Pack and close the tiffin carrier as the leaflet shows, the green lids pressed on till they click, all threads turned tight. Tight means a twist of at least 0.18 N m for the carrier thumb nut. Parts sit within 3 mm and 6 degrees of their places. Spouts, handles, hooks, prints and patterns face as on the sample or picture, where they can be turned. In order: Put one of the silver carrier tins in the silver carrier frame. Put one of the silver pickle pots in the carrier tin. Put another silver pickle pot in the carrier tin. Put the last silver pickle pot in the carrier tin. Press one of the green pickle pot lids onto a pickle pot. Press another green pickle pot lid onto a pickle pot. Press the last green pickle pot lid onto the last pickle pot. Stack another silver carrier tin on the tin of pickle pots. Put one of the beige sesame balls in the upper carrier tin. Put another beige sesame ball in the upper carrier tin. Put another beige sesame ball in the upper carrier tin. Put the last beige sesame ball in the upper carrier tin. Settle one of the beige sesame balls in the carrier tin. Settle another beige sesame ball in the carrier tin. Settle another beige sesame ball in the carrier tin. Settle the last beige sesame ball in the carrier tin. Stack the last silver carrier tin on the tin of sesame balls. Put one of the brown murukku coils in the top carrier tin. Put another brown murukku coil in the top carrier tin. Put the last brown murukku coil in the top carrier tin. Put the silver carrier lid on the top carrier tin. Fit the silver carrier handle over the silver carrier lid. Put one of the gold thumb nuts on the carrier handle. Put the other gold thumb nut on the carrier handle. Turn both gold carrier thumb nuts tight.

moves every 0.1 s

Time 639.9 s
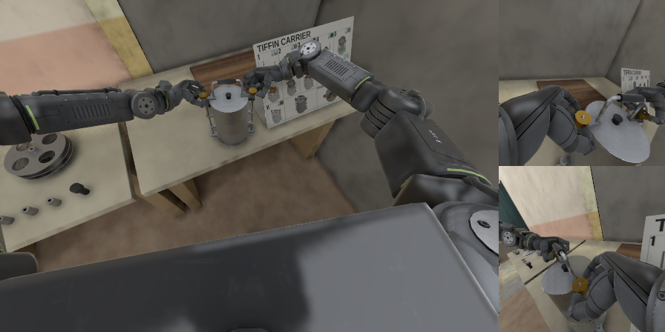C563 R501609370444555437425500566019t514517591i514561591m505536562r491534555l482533549e575576315 L465610366584553513515500401019t514483590i514439592m505464560r492467555l482467550e394552285

Rt500501500 Le514468511
Rl501500501 Lt500499500m500500503
R500499499500499500500 L499499501
hold
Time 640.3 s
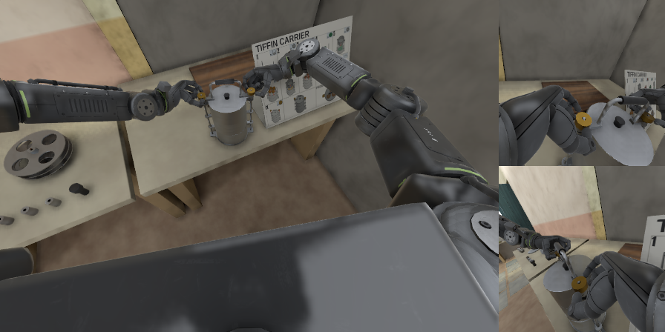C563 R501609370446554436423500564018t514518591i514561591m505536562r491534555l482533550e571576316 L463610367582554516519500402019t513483591i514439592m505464564r492467555l482467550e396544287

hold
Lm500500499
Rt500504500i500496500 L501499500500499500500i500504500
R499500497500498500500t500505500i500495500 L501499498500498500500t500499499i501505500
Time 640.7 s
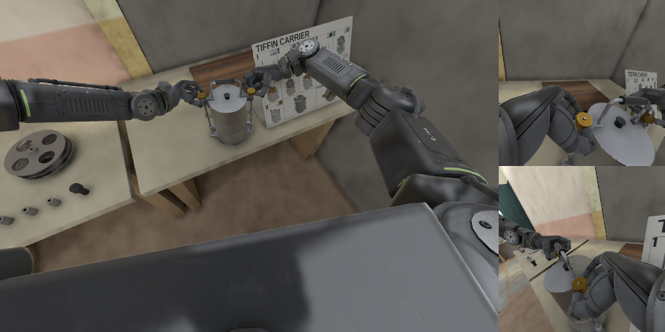C563 R501609370446554435423500564016t514520591i514559591m505536562r491534555l482533550e571576316 L463610367582554517520500402019t514484591i514441592m505464563r492467555l482467550e397544287

L501499497i501505500
Rt500498500i501495500 L501499497500498500500i501505500e501500501
R499500498500500500500i501495500 L503499498499501500500i500505500e496510498
R499500498500505500500 L503499498500506500500i500505500e488525492
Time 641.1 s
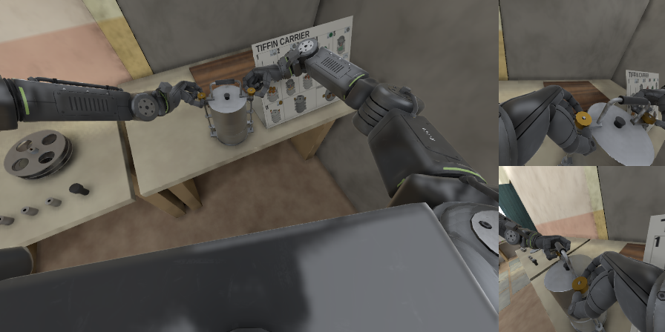C563 R500610369447554434422500563014t514519591i515554592m505536562r491534555l482533550e570576316 L464610366582554517521500402015t514483591i515447592m505463562r492467555l482467550e397543287

R499500497500509500500t501508497i501494497m500500499 L509499498500511499500i500505500
R501499497501513500500t502519493i503487492m500500498r500500498l500500498 L505499499500513500500i501505500e479577476
R501499496500517500500t503527486i504481486m500500497 L499499500500515501500t501491498i502507496m500500501r500500499l500500499e486591473
R500498497500520500500t503526487r500500497 L495499502500518502500t502480493i503515490m500500499r500500498l501500498
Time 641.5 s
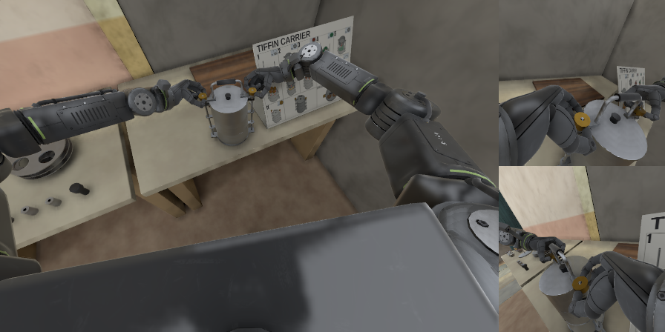C563 R501610369439555442431501573011t514521590i517553591m505536560r491534554l482533548e578577314 L466610366584555505507499400013t514482591i516451592m505463560r492467555l482467550e392561282

R500498497500523501500t503527486i502478484m500500497l501500498e532498486 L495499501501521501500t503472487i505520483m500500498r500500497
R501499498500524501500r500500498 L496499500501523500500l501500498
R501500499500525500500m500500497r500500498l501500498 L497498500501525499500t502472484i504522483m500500498r500500498l501500498
R501500499500525500500t505526484i505476482r500500498l500500498 L497498501501525499500i505522484m500500498r500500498
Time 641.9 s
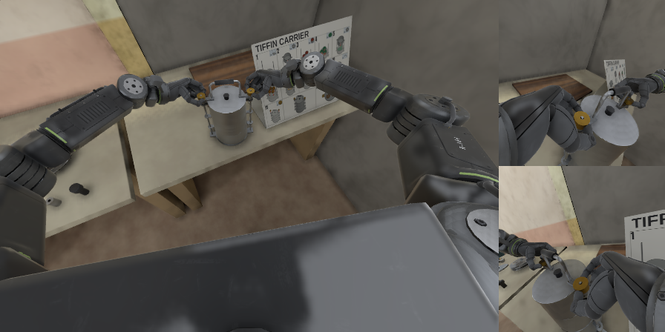C563 R499609370427555459452500588010t513522591i516554592m505536557r492534551l483533546e587576310 L464610366582556486483499401010t516479593i515451591m505462558r492467552l483467547e394576281

R501501499500525500500 L497498501500525499500t501473482m500500498r500500498l500500498
R501501499500525500500m500500497r500500498l500500498 L497498501500525499500m500500498r500500498l500500498
R500501499500522500500 L497498501500522499500
R497501498499518501500 L497498501500519499500m500500498r500500498l500500498
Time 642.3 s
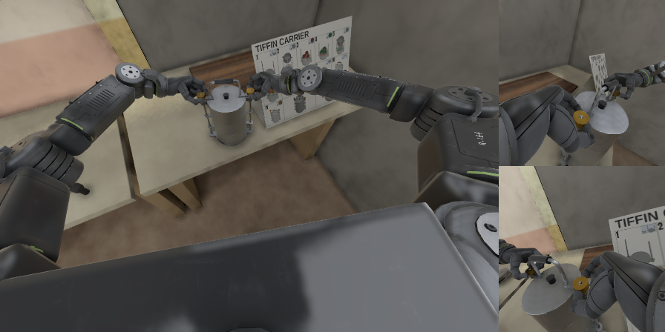C563 R499609371419555479475499597010t514522591i515554592m505536554r492534549l482533544e593570308 L464610366576555466460499409009t516477592i515450592m505462555r492467550l483467545e403579287

R493501496499514501500m500501499r500501498l500501499e486434520 L497499501500517499500
R500501498499512500500 L498498500500514499500
R503501500500509499500e477438517 Li505523482m500500499r500499499l500499499
R505501503 L499498499
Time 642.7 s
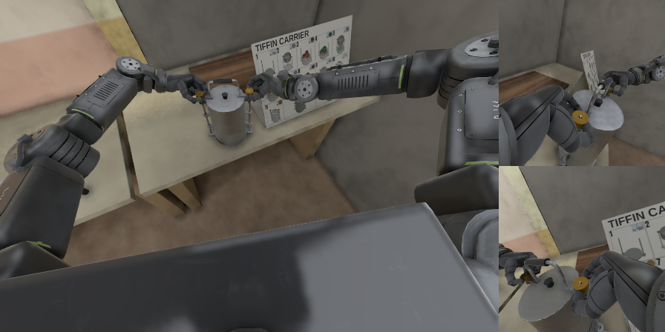C563 R498609370416553489487500599010t514522591i515554592m505537553r492535548l482534543e590551312 L463610366571555456448500415008t516476592i515450591m505462553r492466549l482467544e410578292

Lt500479485i505522485
L498499499500501500500t500477483i505523483r499499499l500499499
hold
Li506524481
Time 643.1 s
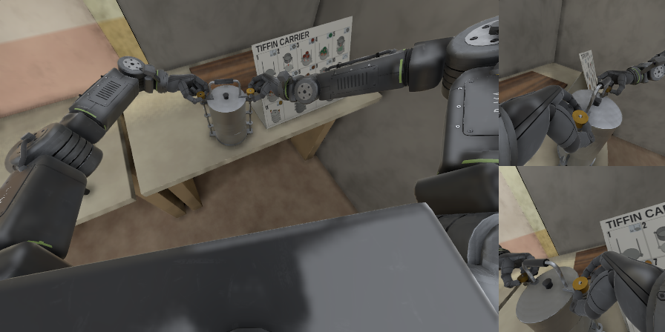C563 R499609370416554490488499599010t514522592i515554592m505537553r492535548l482534543e588546314 L464610366571555455446500416008t516476592i515450592m505462553r491465548l482466543e412577293

Lr500499499l500499500
Rt503517492i503484491 L497499500t499484491i503516490r500499500
Rt500503499i500497499 Lt500497499i501504499r500500501l500501500
R502500501t500499500i500501500 L497498500t500501500i500500501r500501500l500501500
Rt499498500i500502500 Lt500502499i499500500
Rt499498500i500503500 L498499500t500501498i500499499
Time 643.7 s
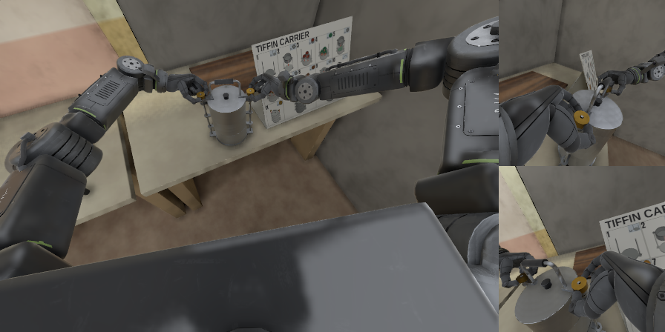C563 R500610370417554490488500599013t514520592i515555592m505537553r492535548l482534543e588546313 L464610366571555455446500416012t516479594i515448593m505462553r492466548l481466543e412577293

Rt499498499i500503500 Lt500501498i500499499
Rt499495499i500506499m500499503r500500502l500500501 Lt499505499i500492499m500501503r500500502l501500501
Rm500500505l501498502 Lt497506498i499490498m500501506r500500505l501501504
Rt499498497i499503499m500499506r500499505l500499504 Lt496505498i499493499m500502506r500500504
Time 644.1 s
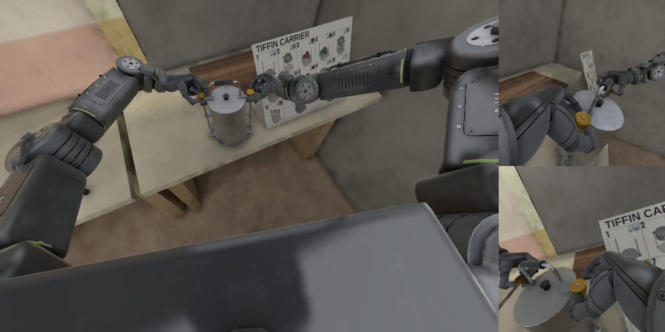C563 R500610370417554490488500599021t514515592i515560592m505537556r492535549l482534544e588546313 L463610366571555455447500415019t516484592i515441592m505463556r492466549l482466544e412577293

Rm500500505r500499503 Lt497501497m500501506
R495499495499498501500t499501498m500500504l500500502 L500499498500499500500t499497499r500500502l500500503
R493499495499494501500m500500503r500500502l500500501 L500499497500496500500i500501500
R496499498500492500500t500502499l500500501 L500499497500492500500r500500502
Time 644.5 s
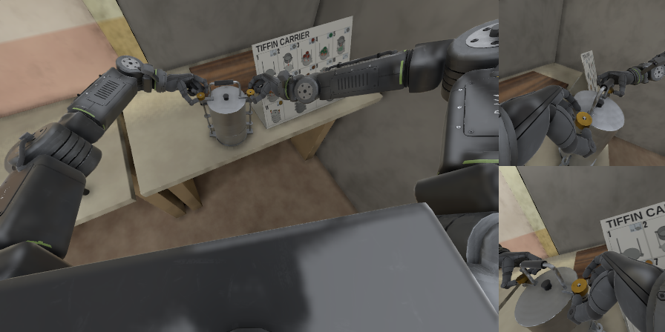C563 R498610370416554488486500599021t513515590i514561591m505536561r492534552l482533547e589549312 L463610366571554456447500415020t513484590i514439591m505464561r492466553l482467548e411577292

R503500502501491499500t501502500l500500501e520581478 L500499498500489500500t501498500m500500501r500500502l500500501
R506499503501487498500t502503501r500500502l501500501 L499499498500485500500l500500501
R507499503501483499500m500500502l501500501 L499500497500481500500r500500502
R505499502500478500500t500504500l500500501 L499500498500478500500t501498500
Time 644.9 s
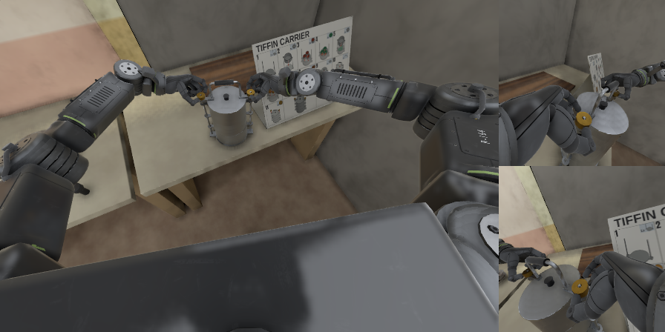C563 R499610370420556478474501597021t515515591i514561591m505536562r492534555l482533549e594570307 L463610366576555466460499409019t513483590i514439591m505464562r492466555l482467549e404579288

R503499501500476502500l500500502 L500500498500476500500l501500501
R502498501500474502500t498505498l500500501 L500499498501475500500e472494478
R501498500500474502500t498505498 L500499498501475499500
R500498500500474501500t499505498 L501499498501475499500t500498500
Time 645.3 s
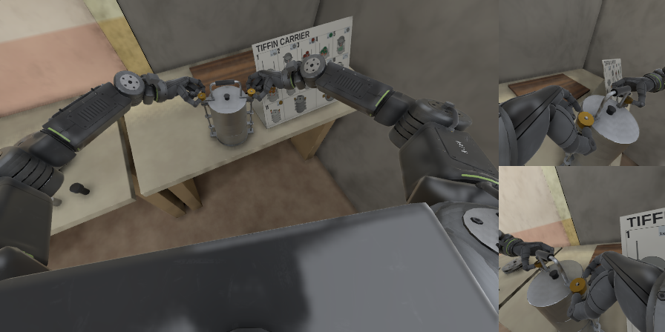C563 R500610370428555459451501587019t514517591i514561591m505536563r492534555l482533550e588578308 L463610366582555487484500401019t514483590i514439591m505464562r492466556l482467550e395578280

R499499500500475501500 L501499499500476499500
R499498500500477501500t500504499 L502499499500478500500t501497500
R499498500500481501500 L504499496500483499500e491470502
R499498500500484501500 L503499497501486499500t501497500e495495496
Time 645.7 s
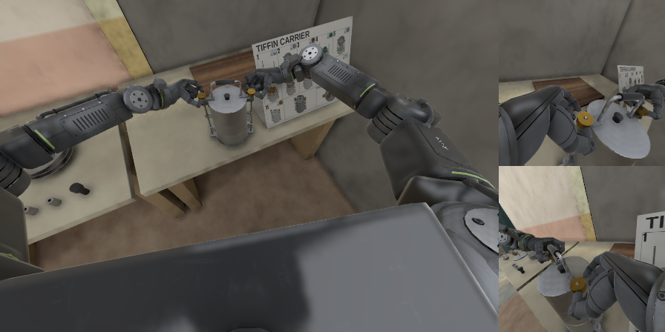C563 R501610370439555442432500573017t514519590i514561591m505536563r492534555l482533550e578579313 L463610367583555507508500400019t514483590i514439591m505464562r492466556l482467550e390568279

Rt500502500 L502498498501491499500
hold
hold
Rt500501500 L500499500500498500500
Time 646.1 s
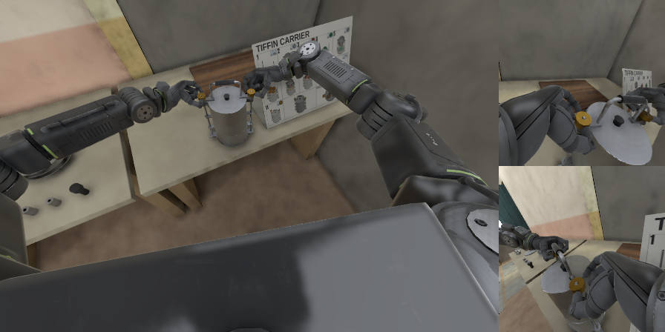C563 R501610370444554437426500567017t514519590i514561591m505536563r492534555l482533550e573578315 L464610366583554513516500401018t513482591i514439591m505464562r492466556l482467550e389571277

hold
R500499499500499500500
hold
hold
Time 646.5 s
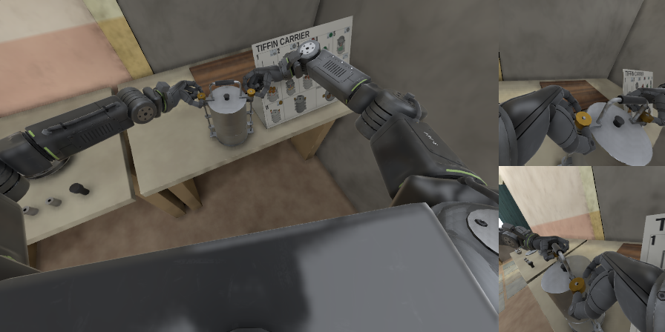C563 R501610370444554437425500566017t513519591i514561591m505536563r492534555l482533550e573578315 L463610366583554514517500401018t513482591i514439591m505464562r492466556l482467550e389571276

hold
R499499496500501500500t500501500i500497500 L500499499t501499500i500503500
R499499493t501500500i501495500 L499499498500501501500t501500500i500505500
R499499493
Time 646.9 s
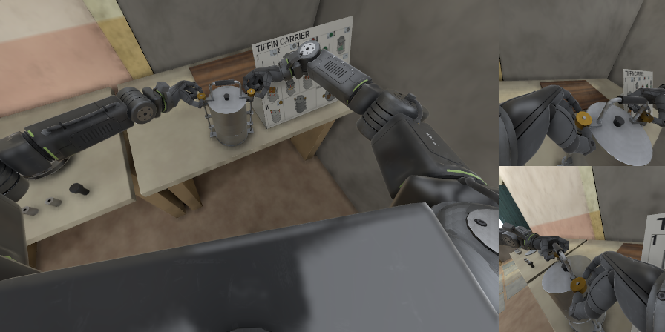C563 R500609369444554437425500567016t514519591i514558591m505536563r492534555l482533550e574578315 L463610366583554514516500401017t514483591i514442591m505464562r492466556l482467550e389571276

R499499495501501500500t501500500i501495500 L500500498499502501500i500505500
R499499497501505500500i500495500 L501501498499506500500i501505500e503492507
R500500498500510500500i500495500 L501500500499510501500i501505500
R501500498500515500500t500501500i500499500 L501499500500514500500i501505500
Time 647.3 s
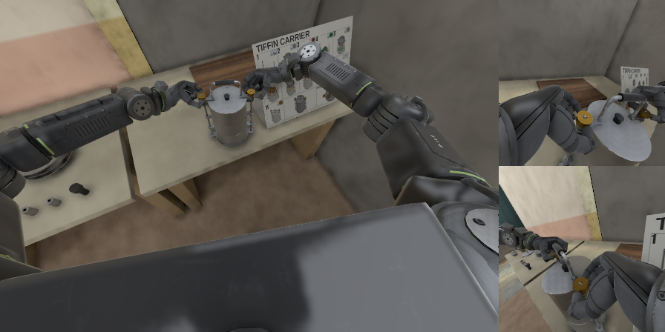C563 R500609368441554441429500571014t514518591i515553592m505536563r492534555l482533550e577579313 L463610366583555508510499401014t514482591i515448592m505464562r492466556l482467550e389569277

R501500498500519500500t501512496i502491495m500500498r500500499l500500499 L501498500501518500500t500498499i500501499
R501499497500522500500t502521491i504483488m500500497r500500497l500500498 L501498499501522499500t500487496i501509495m500500499r500500498l500500499
R501499498500524500500t503526487i505478484l501500498e530495486 L501498499501524499500t501477490i503517488m500500497l500500498
R501499498500525500500t503524488m500500497l501500498 L500498500501525499500t502473487i505521485r500500497
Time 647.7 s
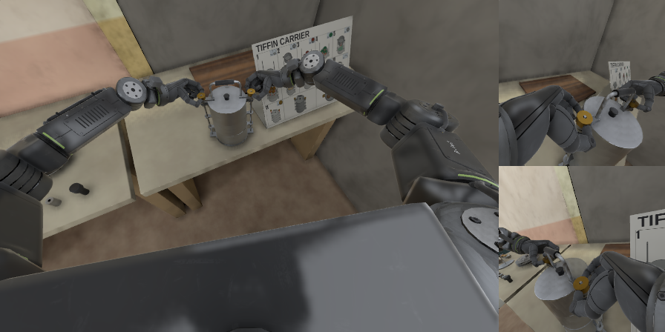C563 R500610369429555456447500585010t514522590i515553591m505536560r492534553l482533548e586579309 L463610366583555490489499401011t515480591i515448591m505464560r492466554l482467549e393577278

R501499498500525500500t504526487i506477484m500500497r500500498l501501498 L500498500501525499500m500500497l501500498
R501499498500525500500t504525486r500500498 L500498500501525499500t502473485i505524483m500500497r500500498l501500498
R501500499500525500500m500500497r500500498l500500498 L501498501500525499500r500500498
R501500498500524500500e513467502 L501499501500525500500t503474484i506524482m500500497r500500498l500500498
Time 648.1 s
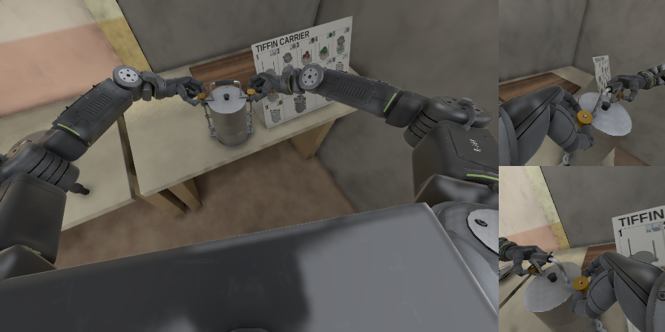C563 R499610369421556476471501596010t514522591i515553592m505536557r492534551l482533546e593574306 L463610365578555469463500407010t515478592i515448592m505464557r492466552l483467547e401580285

R500500497500521501500i506476483m500500497r500500498l500500498 L501499501500523500500
R498500496500517502500 L500499501500520500500i506525481m500500497r500500498l500500498
R498499497500515502500 L500499500500517500500
R499499499500511501500i506476482m500501498r500501498l500501499 L500499499500512501500
